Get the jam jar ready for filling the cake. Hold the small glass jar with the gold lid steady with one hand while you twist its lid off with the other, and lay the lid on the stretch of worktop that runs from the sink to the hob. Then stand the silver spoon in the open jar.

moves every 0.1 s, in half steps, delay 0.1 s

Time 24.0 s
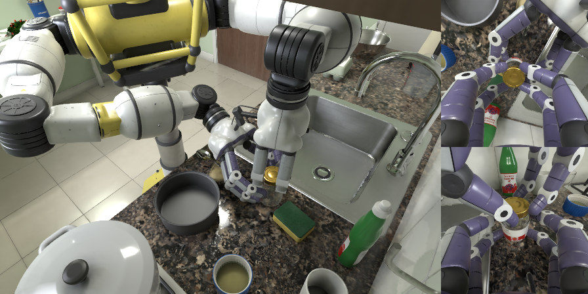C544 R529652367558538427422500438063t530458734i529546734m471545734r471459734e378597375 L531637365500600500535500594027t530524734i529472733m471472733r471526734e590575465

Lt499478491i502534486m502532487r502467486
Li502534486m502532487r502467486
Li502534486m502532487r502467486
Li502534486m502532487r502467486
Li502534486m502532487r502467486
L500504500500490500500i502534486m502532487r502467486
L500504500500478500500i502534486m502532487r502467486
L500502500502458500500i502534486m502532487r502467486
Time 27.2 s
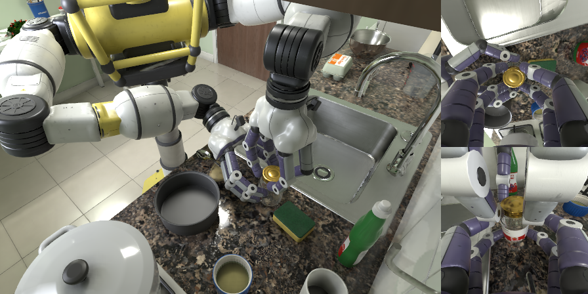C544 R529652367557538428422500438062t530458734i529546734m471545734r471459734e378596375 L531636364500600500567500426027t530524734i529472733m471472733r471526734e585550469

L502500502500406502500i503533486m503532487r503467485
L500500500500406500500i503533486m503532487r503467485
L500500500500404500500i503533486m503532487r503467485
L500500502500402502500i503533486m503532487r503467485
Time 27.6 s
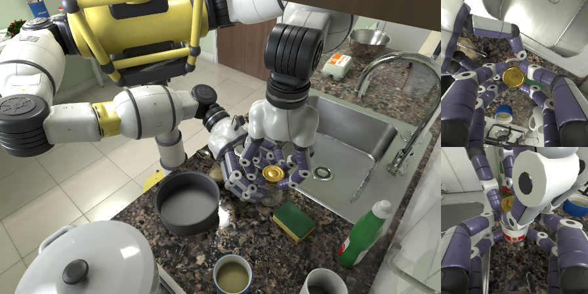C544 R529652367557538427422499438062t530458734i529546734m471545734r471459734e378597375 L531636365501600500599499489027t530524734i529472733m471472733r471526734e583544470

L500500502500402502500i503533486m503532487r503467485e488470506
L502500502500412500500t498478490i503533486m503532487r503467485e480460506
L500500500500426500500i503533486m503532487r503467485
L500496500500454500500i503533486m503532487r503467486
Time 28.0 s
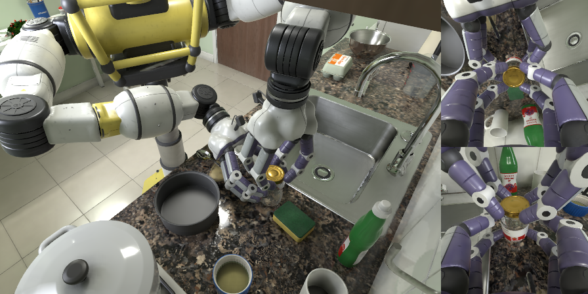C544 R529652367557538427422500438062t530458734i529546734m471544734r471459734e378597375 L531636365500600500584500554027t530524734i529472733m471472733r471526733e580537471

L502490500500482502500t498478491i503533486m503532487r503467486
L500480500i503533486m503532487r503467486
L500470500i503533486m503532487r503467486
L500466500i503533486m503532487r503467486
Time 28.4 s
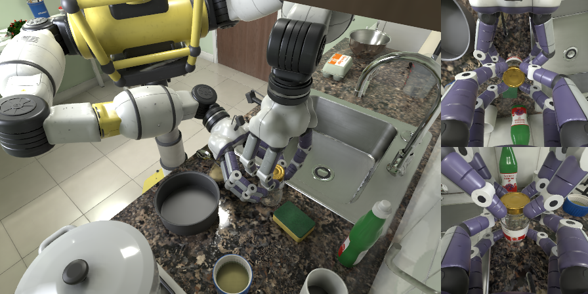C544 R529652367557538427422500438062t530458734i529546734m471545734r471459734e378597375 L531632365499600500579500561027t530524734i529472733m471472733r471526734e580536472

L500466500i503533486m503532487r503467486
L500470500i503533486m503532487r503467486
L500474500i503533486m503532487r503467486
L498482500i503533486m503532487r503467486
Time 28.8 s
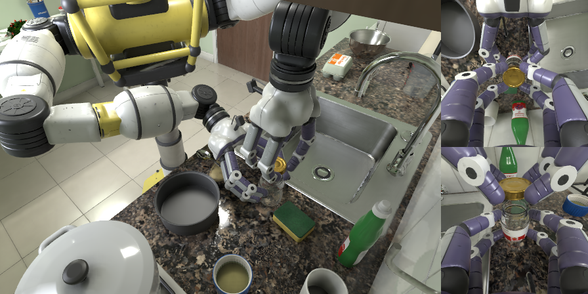C544 R529652367557538427422500438062t530458734i529546734m471544734r471459734e378597375 L531625365499600500580500561027t530524734i529472733m471472733r471526734e579533473

L498488500i503533486m503532487r503467486
L500492500i503533486m503532487r503467486
Li503533486m503532487r503467486
Li503533486m503532487r503467486
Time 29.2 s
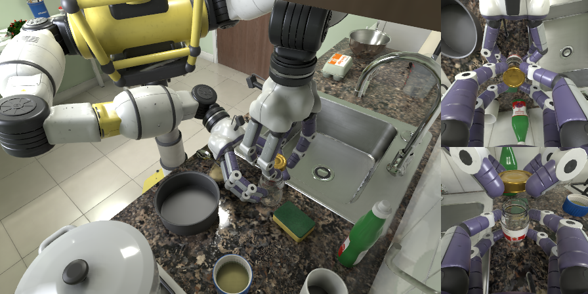C544 R529652367557538427422500438062t530458734i529546734m471545734r471459734e378597375 L531623365499600500580500560027t530524734i529472733m471472733r471526734e579533473

Li503533486m503532487r503467486
Rt500524493i500464489m500465489r500533490 Li503533486m503532487r503467486
Rt500512497i500482496m500483496r500516496 L498500494500504498500i503533486m503532487r503467486
Rt500499500i500500501m500500501r500500501 L492500484500512500500i503533486m503532487r503467486
Rt500498500i500502500m500502500r500498500 L488500476500518500500i503533486m503532487r503467486
Rt500496500i500504500m500504500r500496500 L486502472500524500500i503533486m503532487r503467486
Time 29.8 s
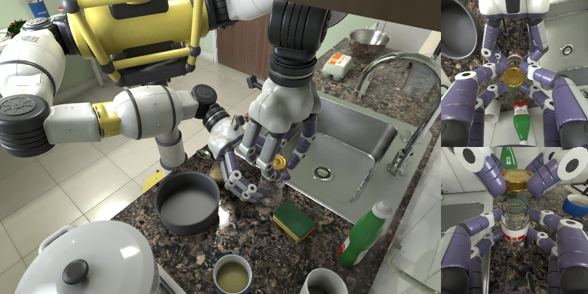C544 R529652367557538427422500438066t530456734i529547735m471546735r471457735e378597375 L530623363499600500583500556027t530524734i529472733m471472733r471526734e576534470

Rt500488500i500511500m500511500r500487500 L483504468500526500500i503533486m503532487r503467486
Rt500487500i500512500m500513500r500485500 L481502464498528500500i503533486m503532487r503467486
R494494508t500492500i500506500m500507500r500490500 L479502460498532498500i503533486m503532487r503467486
R484484520r500497500 L477500456498536498500i503533486m503532487r503467486e459510467
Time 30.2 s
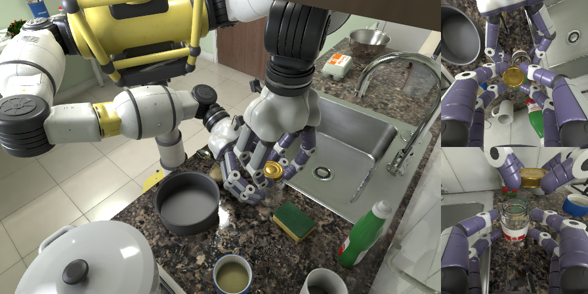C544 R529652367557538427422500438089t530444734i529558735m471557735r471444735e378597375 L526623356499600501593501537027t530524734i529472733m471472733r471526734e571538463

R475474532i500498500m500499500 L473500452498538498500i503533486m503532487r503467486
R467466541e494476498 L475500450498540498500i503533486m503532487r503467486
R463452549500502500500e494468496 L475504448498542498500i503533486m503532487r503467486
R459438551 L475506448496540498500i503533486m503532487r503467486
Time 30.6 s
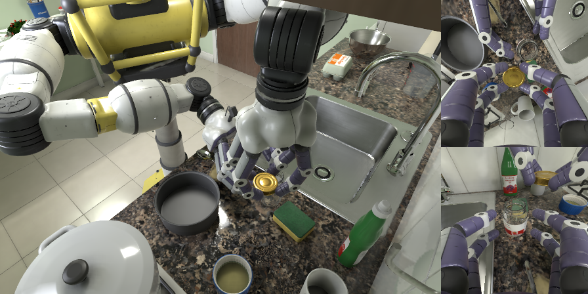C544 R523646375558537428422500437089t530443734i529557735m471557735r471443735e376592374 L521623345499600501600501507027t530524734i529472733m471472733r471526734e560542454

R457428555 L473516450498540498500i503533486m503532487r503467486
R461416549 L475522452498538498500i503533486m503532487r503467486
R449418539502502502500 L477534456496534498500i503533486m503532487r503467486
R432426523504502504500 L483542464496526498500i503533486m503532487r503467486
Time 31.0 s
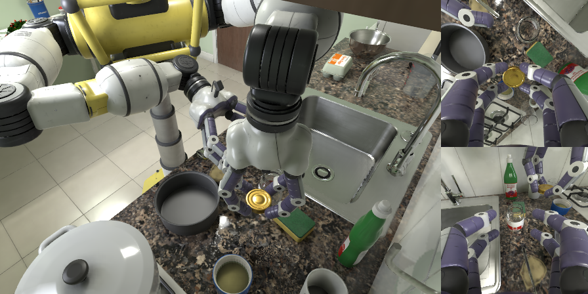C544 R514630386558537428422500437088t530443734i529557735m471557735r471443735e372583373 L516627335499600502597501477027t530524734i529472733m471472733r471526734e549550445

R414440505506500506500 L488546472496520498500i503533486m503532487r503467486
R406454492506500508500e412458487 L490548480496514498500i503533486m503532487r503467486
R400466480508500508500 L494548488496508498500i503533486m503532487r503467486
R396472476510500510500 L496548494498506500500i503533486m503532487r503467486
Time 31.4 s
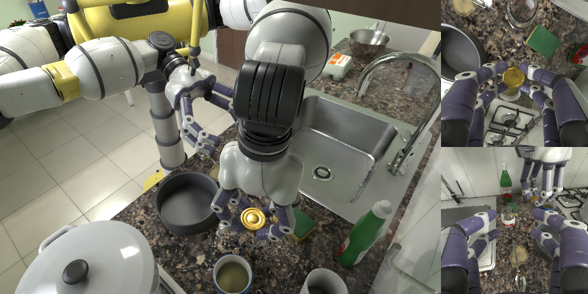C544 R495618387558543430423500436088t530443734i529557735m471557735r471443735e352575370 L513637329500600501593500463027t530524734i529472733m471472733r471526734e546556442

R396480472510500510500 L498544496i503533486m503532487r503467486
R397482468510500510500 L500540498i503533486m503532487r503467486
R395486468510500510500e370484510 L502538500i503533486m503532487r503467486
R393488466510500510500e370488518 L500534500i503533486m503532487r503467486
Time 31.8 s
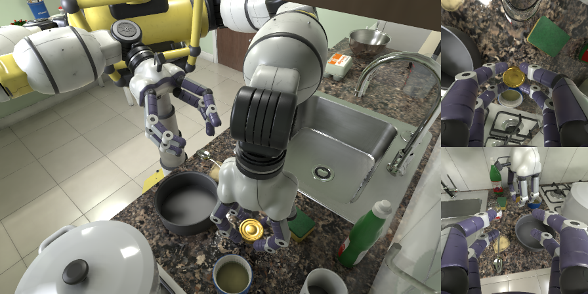C544 R473614381556551435424500435088t530443734i529557735m471557735r471443735e324572370 L513646329500600500592500462027t530524734i529472733m471472733r471526734e547560441

R397490466510500510500e372492524 L500530500i503533486m503532487r503467486
R395490464510500510500e369496532 L502528500i503533486m503532487r503467486
R401488468510500508500e379498538 L500524500i503533486m503532487r503467486
R407490470510500508500e391498542 L500522500i503533486m503532487r503467486
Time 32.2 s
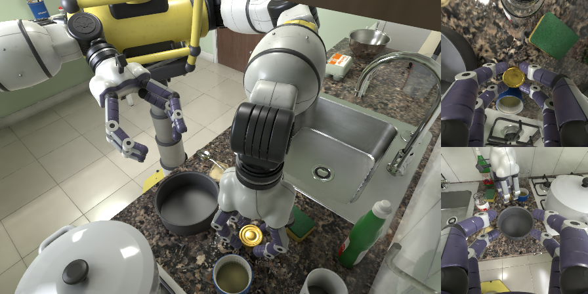C544 R451612374554559439425500433088t530443734i529557735m471557735r471443735e296572376 L513653329500600500592500462027t530524734i529472733m471472733r471526734e548563441

R418490471510500508500e403498542 L500520500i503533486m503532487r503467486
R430492475508500508500e421498537 L500516500i503533486m503532487r503467486
R440494479506502506500 L500514500i503533486m503532487r503467486
R452494483506502504500 L500510500i503533486m503532487r503467486
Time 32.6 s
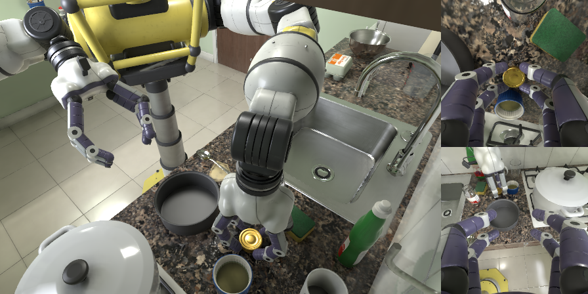C544 R434611369552565444426500432088t530443734i529557735m471557735r471443735e276573385 L513657329500600500592500462027t530524734i529472733m471472733r471526734e549565441

R468498487504502504500 L500506500i503533486m503532487r503467486
R486500494 Li503533486m503532487r503467486
Li503533486m503532487r503467486
R500500500 Li503533486m503532487r503467486
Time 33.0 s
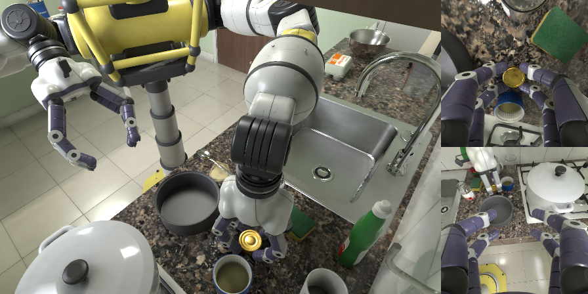C544 R428610367550567445426501433088t530443734i529557735m471557735r471443735e272573387 L513658329500600500592500462027t530524734i529472733m471472733r471526734e549565441

Li503533486m503532487r503467486
Li503533486m504532487r503467486
Lt499484494i503524491m503523492r503476491
Lt500495498i501507498m501507498r501493498
Lt500501500i500499500m500499500r500501500
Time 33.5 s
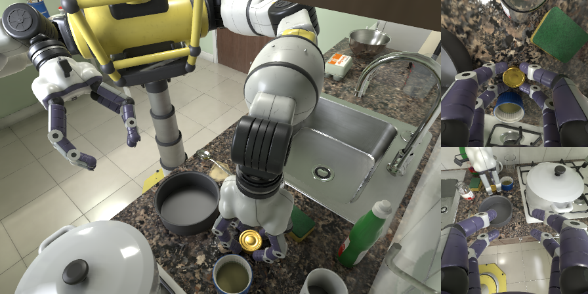C544 R428610367550567445426500433088t530443734i529557735m471557735r471443735e273573387 L513658329500600500592500462028t530525734i529471733m471472733r471526734e549565441

Lt500503500i500497500m500497500r500503500
Lt500506500i500496500m500495500r500506500
Lt499514500i500488500m500488500r500513500
Lt499515500i500488500m500487500r500514500
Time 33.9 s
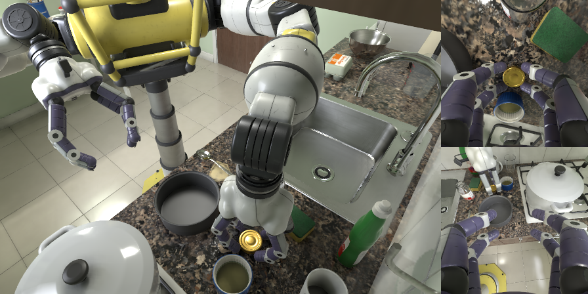C544 R428610367550567445426500433088t530443734i529557735m471557735r471443735e273573387 L513658329500600500592500462042t530533734i529465734m471465734r471533734e549565441

Lt499508501i500495501m500495501r500512501
Lt500501501r500508501
Lt500498500
Lt500493498i500509498m500509498r500490498
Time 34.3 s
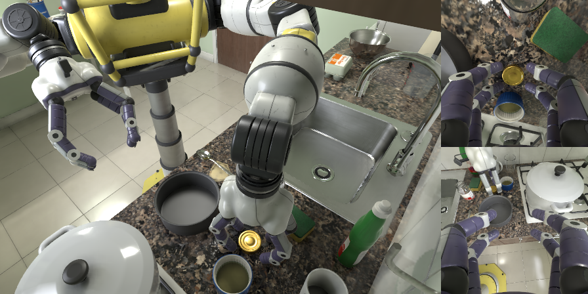C544 R428610367550567445426500433088t530443734i529557735m471557735r471443735e273573387 L513658329500600500592500462056t529541735i529459735m471459735r471544734e549565441

Lt500486496i500518495m500518495r500478495
Lt500501500i500499500m500499500r500497500
L500498500t500506502
L498484500i500489503m500489503r500511503
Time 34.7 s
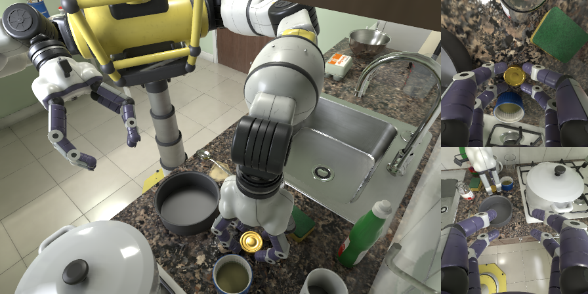C544 R428610367550567445426500433088t530443734i529557735m471557735r471443735e273573387 L513658329500600500592500462047t529537734i529464733m471464734r471536734e549565441

L498468500i500496501m500496501r500504501
L500452500
L500442500
L500430500
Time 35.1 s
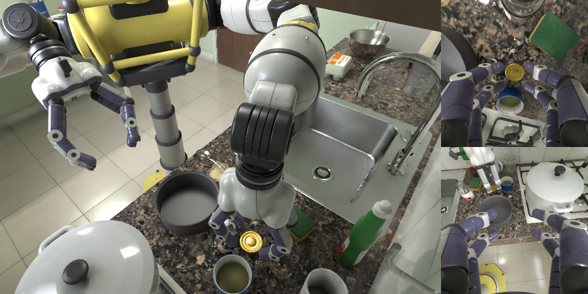C544 R428610367550567445426500433088t530443734i529557735m471557735r471443735e273573387 L513649329500600500592500462053t529539735i529460734m471460734r471540735e548561441

L500418504500502498500
L498410514496508498500
L496410524490514498500
L495420540484524498500e567430555
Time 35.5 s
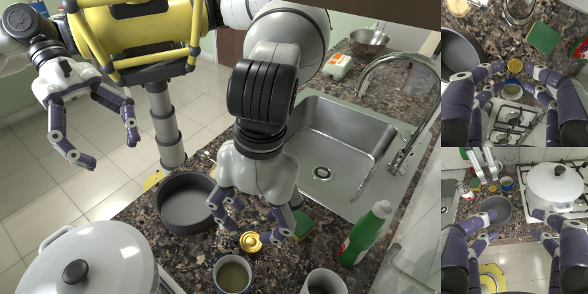C544 R428610367550567445426500433088t530443734i529557735m471557735r471443735e272573387 L513630331501600495590497456053t529539735i529460734m471460734r471540735e551550446

L491436556482532498500e583434569
L491456566478538498500
L491474570476542496500
L489486568478540494500
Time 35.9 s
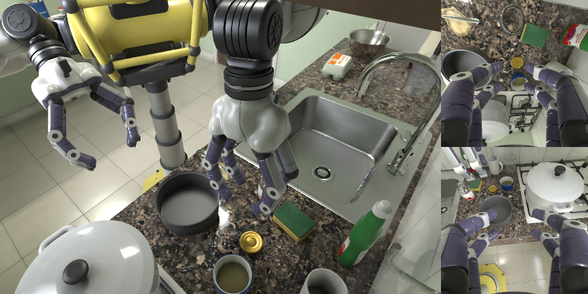C544 R428610367550567445426500433088t530443734i529557735m471557735r471443735e272573387 L510619343503597477575483436053t529539735i529460734m471460734r471540735e570537463

L489492562480534494500
L489496550486528496500
L495500540490522496500
L496500524496514498500
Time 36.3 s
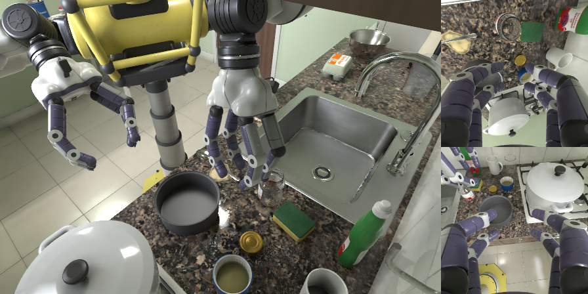C544 R428610367550567445426500433088t530443734i529557735m471557735r471443735e272573387 L508618354502593462558468425053t529539735i529460734m471460734r471540735e582534475

hold
hold
L502504498
hold
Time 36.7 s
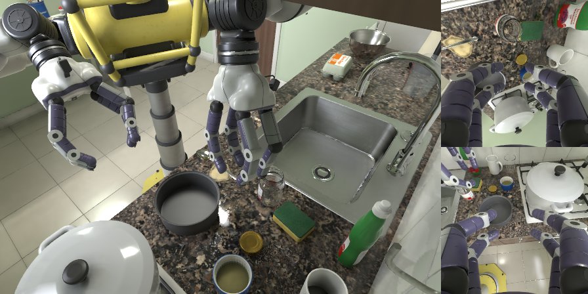C544 R428610367550567445426500433088t530443734i529557735m471557735r471443735e273573387 L508618355501593463556468423053t529539735i529460734m471460734r471540735e584535476

hold
Lt500503501i500498501m500498501r500502501
Lt500518505i500483505m500483505r500517505
Lt500540506i500456506m500456506r500544506
Lt500562500i500443501m500444501r500556501
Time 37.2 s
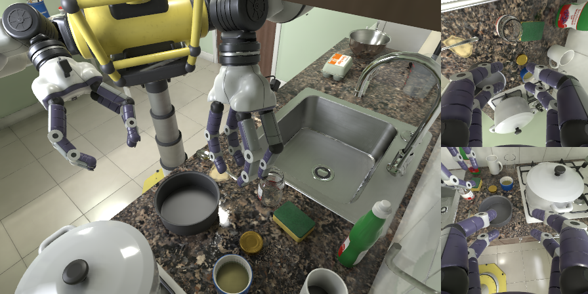C544 R428610367550567445426500433088t530443734i529557735m471557735r471443735e273573387 L508618355501593463556469423077t529552739i529450738m471450738r471551738e583535476

Lt500555495i500449496m500449496r500551496
Lt500533494i500464494m500464494r500536494
Lt500508498
Lt500504499
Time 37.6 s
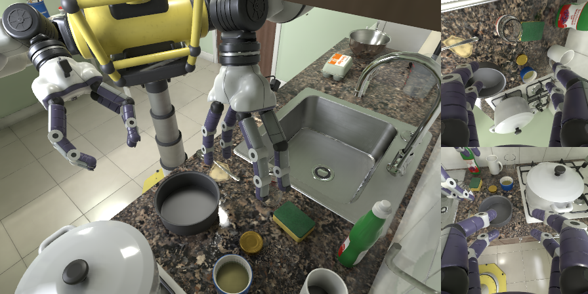C544 R428610367550567445426500433088t530443734i529557735m471557735r471443735e273573387 L508618355501593463556469423201t529614735i529388736m471388736r471612736e583535476

Li500498499r500502499
hold
Lt500499500i500501500m500500499r500499500
L498500504500504500500t500487500i500511500m500511500r500488500
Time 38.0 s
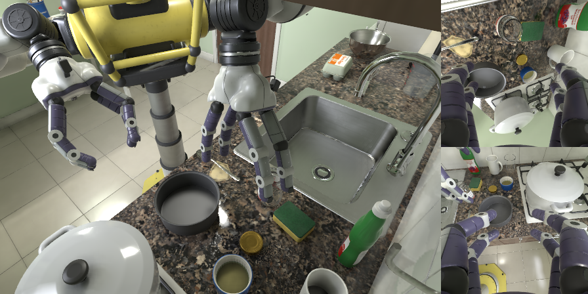C544 R428610367550567445426500433088t530443734i529557735m471557735r471443735e273573387 L508618355501593463556469423202t529617735i529384735m471384735r471616735e583535476

L498502510502510498500i500511500m500511500
L498504516504516496500t500490499i500510499m500511499r500490499
L498506518504518494500t500494499i500510499m500510499r500490499
L496506522504522494500t500495500i500511500m500511500r500489500
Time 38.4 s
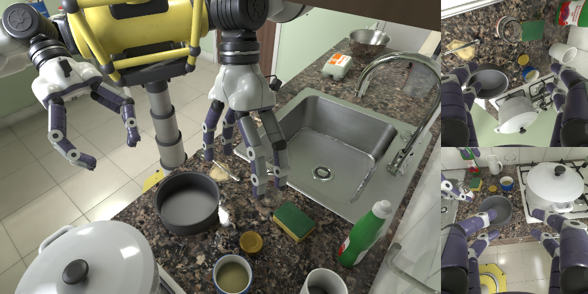C544 R428610367550567445426500433088t530443734i529557735m471557735r471443735e273573387 L507618357500593464548469418180t529603735i529397735m471398735r471602735e585536477

L494506524506524494500t500494500i500512500m500512500r500488500
L496506526506526494500t500493500i500512500m500512500r500488500e506500506
L494508528506528494500t500492500i500512500m500512500r500488500
L495508532506530492500t500492500i500512500m500512500r500488500
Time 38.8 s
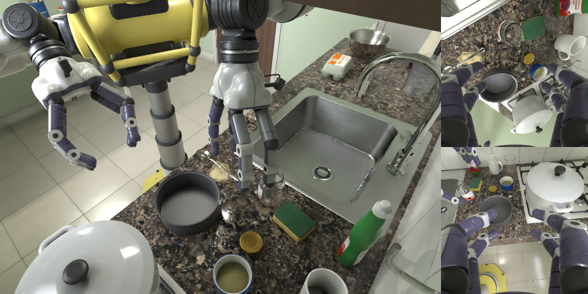C544 R428610367550567445426500433088t530443734i529557735m471557735r471443735e273573387 L506620363498595467530469410156t529594735i529413735m471413734r471587735e587536478

L495508534508532492500t500492500i500512500m500512500r500488500
L495510534508536492500t500491500i500512500m500512500r500488500
L495512534508536494500t500490500i500512500m500512500r500488500
L495514534508536494500t500490500i500512500m500512500r500488500
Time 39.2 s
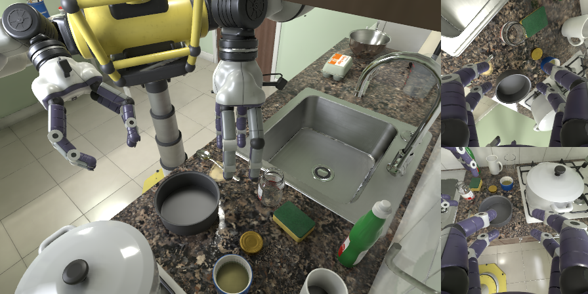C544 R428610367550567445426500433088t530443734i529557735m471557735r471443735e273573387 L505622371496596472503472404130t529583735i529427734m471428734r471572735e590539480

L493516534508536494500t500490500i500512500m500512500r500488500
L495520534508536494500t500490500i500512500m500512500r500488500
L495524534508538496500t500490500i500512500m500512500r500488500
L495526532508536496500t500488500i500512497m500512497r500488496e510518500
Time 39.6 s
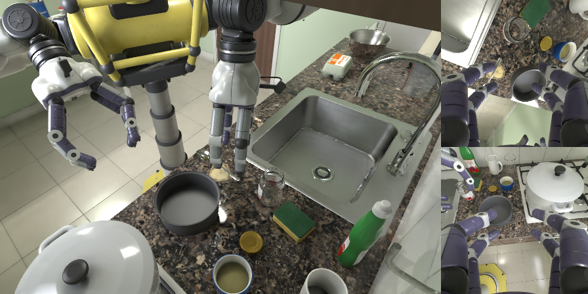C544 R428610367550567445426500433088t530443734i529557735m471557735r471443735e273573387 L503626378494597478474477406101t529569735i529442735m471443734r471557735e593543480

L494530528506534496500t500488500i500512490m500512490r500488489e508516500
L494536526506534498500t500488500i500511485m500512483r500488483e510522498
L496540522506530498500t500488498i500512480m500512480r500488481
L498540516504524500500t500488490i500511486m500510486r500489487
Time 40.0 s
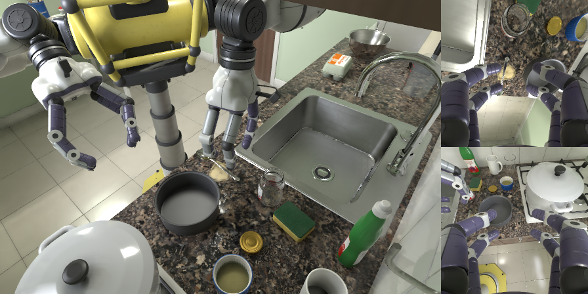C544 R428610367550567445426500433088t530443734i529557735m471557735r471443735e272573387 L502633385491598484449482416069t529554734i529459721m471460720r471540720e595547480

L498538510504518500500t500489485i500510493m500510494r500490494
L500536506502512500500t500489481i500509498
L500534502502508500500t500489486i500506500m500505500r500495500
L500532500502506500500t500491492i500505500m500505500r500496500
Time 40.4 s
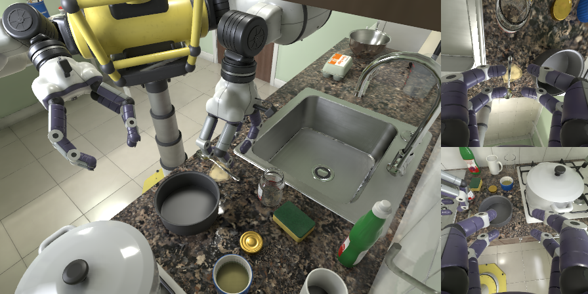C544 R428610367550567445426500433088t530443734i529557735m471557735r471443735e273573387 L502641387490599487439483423039t529537715i529472711m471471711r471528711e596552478

L500530500500506500500t500493497
L500528500500506500500t500493500
L502524500500506500500t500498499i500502499m500502499r500498499
L500522500500504500500t500495497i500508496m500508496r500492496
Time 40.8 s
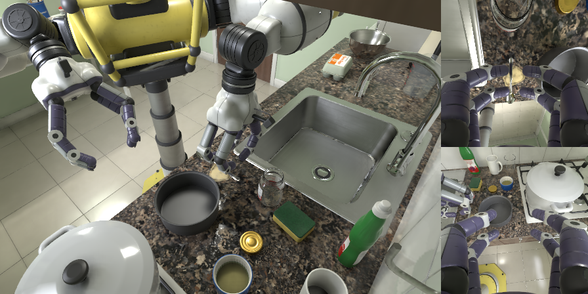C544 R428610367550567445426500433088t530443734i529557735m471557735r471443735e273573387 L502647387489599488435484426026t529527711i529475711m471475711r471525711e596556477

L500520500500504500500t500499499i500502499m500502499r500497499
L500516500t500496499i500505498m500505498r500495498e498500498
L500512500500502500500t500500502i500495502m500495502r500504502
L500508500500502500500
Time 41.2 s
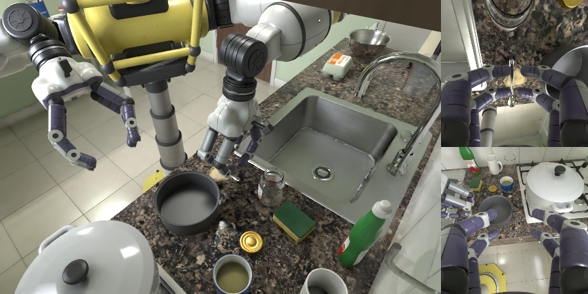C544 R428610367550567445426500433088t530443734i529557735m471557735r471443735e273573387 L502651387489599489433484428018t529524709i529480708m471480708r471520708e596557477

hold
Lr500502501
hold
L500500500
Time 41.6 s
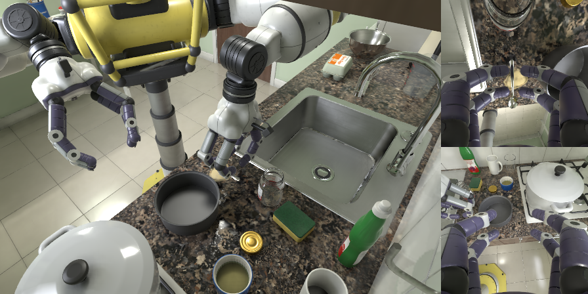C544 R428610367550567445426500433088t530443734i529557735m471557735r471443735e273573387 L502652387489599489432484428024t529525711i529476710m471475710r471524710e596557477

L500512500
L498530502500498500500
L496540502
L496538502
L498532502
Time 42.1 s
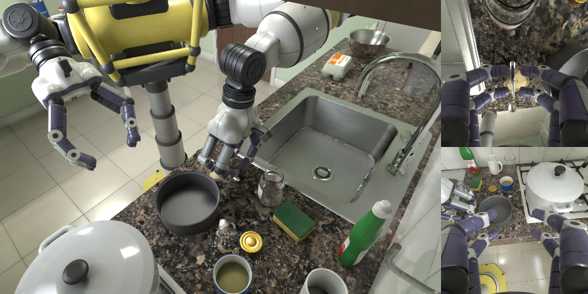C544 R428610367550567445426500433088t530443734i529557735m471557735r471443735e273573387 L501658387489599489433485427024t529525711i529475710m471475710r471524710e596561475

L500526502
L500520502
L500516500
L500510500
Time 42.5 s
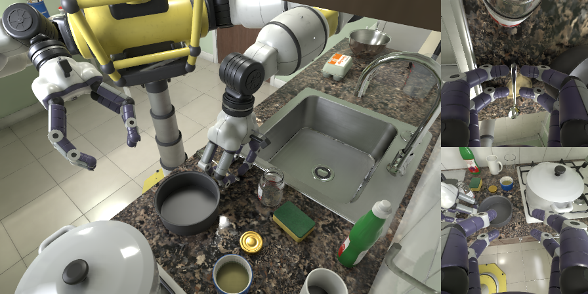C544 R428610367550567445426500433088t530443734i529557735m471557735r471443735e273573387 L501664387489599489433485427024t529525711i529476710m471475710r471524710e597563475

hold
Li500499501
Li500499502m500499502
Lt500498500m500500502r500499500
Lt500495500i500504501m500504501r500495500
Lt500495500
